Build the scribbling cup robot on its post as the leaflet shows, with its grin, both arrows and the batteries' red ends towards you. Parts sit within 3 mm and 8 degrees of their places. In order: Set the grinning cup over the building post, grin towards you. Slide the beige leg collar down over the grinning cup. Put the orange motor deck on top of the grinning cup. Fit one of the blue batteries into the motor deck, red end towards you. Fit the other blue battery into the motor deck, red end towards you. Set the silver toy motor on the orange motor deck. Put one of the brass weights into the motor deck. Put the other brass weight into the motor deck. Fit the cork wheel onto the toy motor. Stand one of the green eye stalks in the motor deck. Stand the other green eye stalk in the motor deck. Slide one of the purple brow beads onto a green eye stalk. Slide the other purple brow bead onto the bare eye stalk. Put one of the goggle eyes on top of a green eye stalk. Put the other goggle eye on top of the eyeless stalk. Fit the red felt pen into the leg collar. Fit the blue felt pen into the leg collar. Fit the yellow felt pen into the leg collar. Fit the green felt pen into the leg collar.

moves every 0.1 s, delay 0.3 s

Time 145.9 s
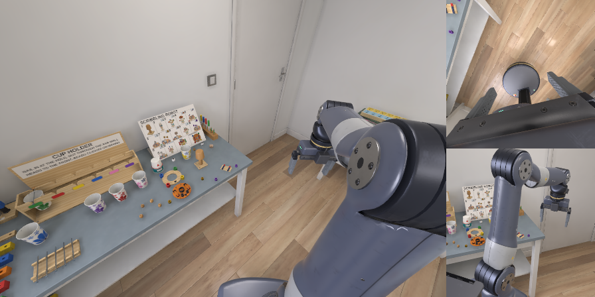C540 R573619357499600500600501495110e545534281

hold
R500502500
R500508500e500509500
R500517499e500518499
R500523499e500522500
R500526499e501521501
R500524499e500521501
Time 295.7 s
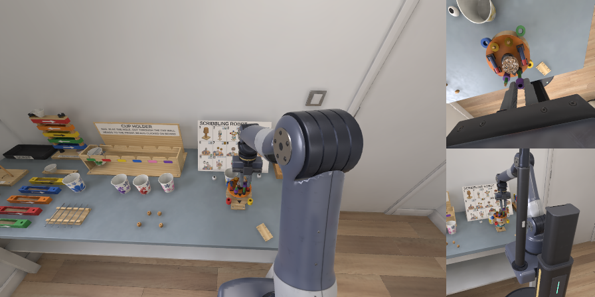C540 R520647364498598480600501496017e531543305

R501502499
R500503499
R500504499
R501505499
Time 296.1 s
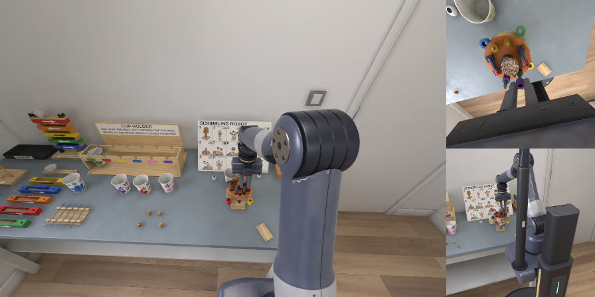C540 R520649364498598480600501496017e531543306

R501505499
R501505500
R500505500
R500505499
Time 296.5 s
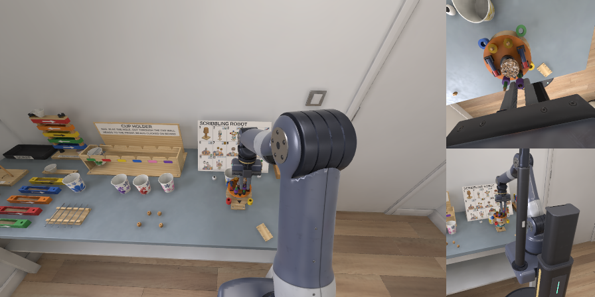C540 R520651364498598480600501496017e531544307

R500505499
R501505499
R501505500
R501504500
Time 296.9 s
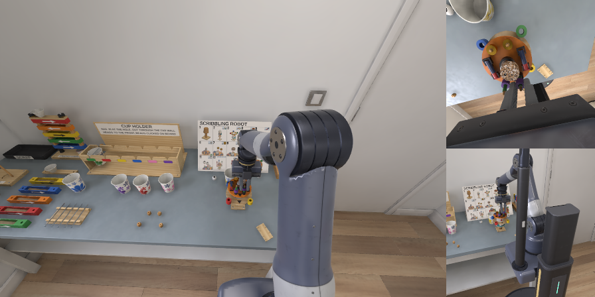C540 R520654364498598480600501496017e531545308

R500503499
R500502499
R501502499
R501501499500500500510
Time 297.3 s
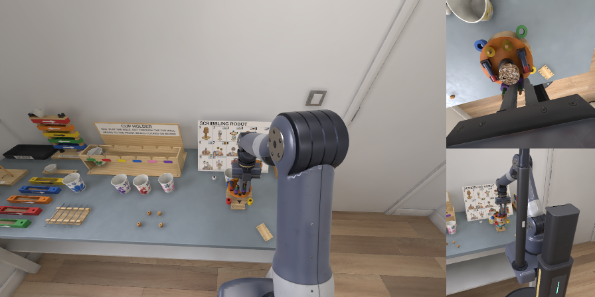C540 R520656364498598481600501496017e531545309

R501500499500500500505
R500500499
hold
hold
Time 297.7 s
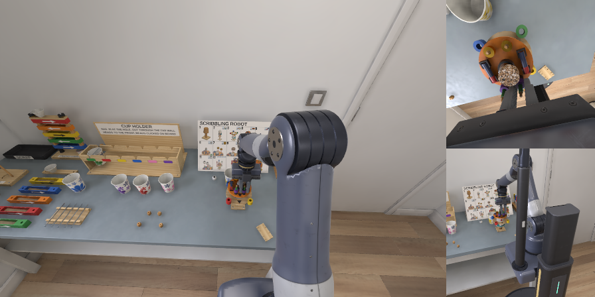C540 R520656364498598480600501496026e531546309

hold
R501490500
R501481500
R501474499
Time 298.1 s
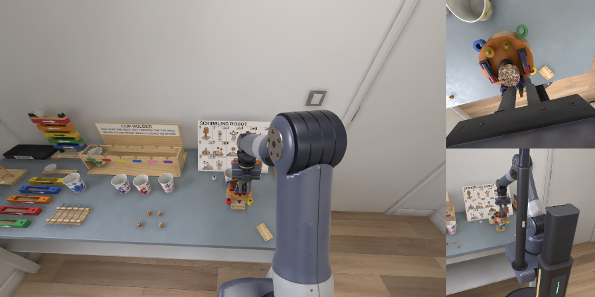C540 R520656364498598480600501496022e531546309

R501472500
R504474505
R508478512501500500516
R514488524503500500500
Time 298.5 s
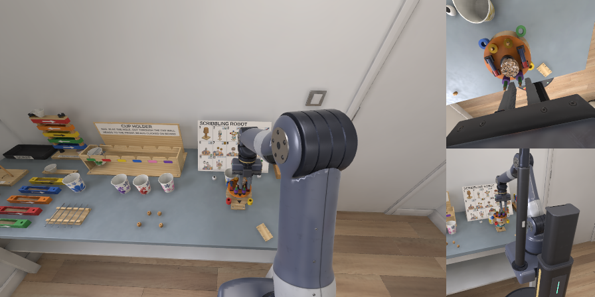C540 R520647364498598481600501496022e531543305

R520498534504500499500
R524509541504500499500
R525515542504500500500
R526519543505500500500
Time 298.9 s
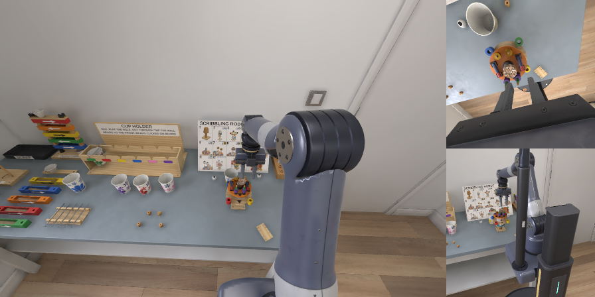C540 R527642376499599485600500496038e533545308

R525520542505500500500
R524523541505500499500
R523526540505500499500
R522529538505500500500
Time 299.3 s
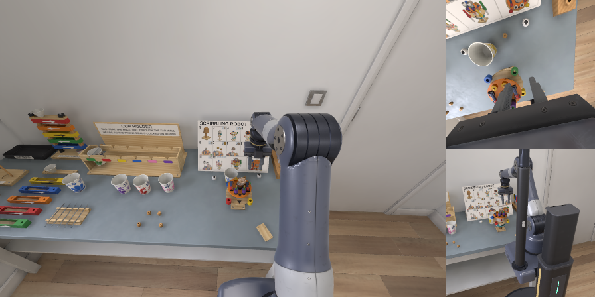C540 R538650395499600491600501496038e538554321

R520534535505500500500
R516539529504500500500
R512542522503500500500
R509543514
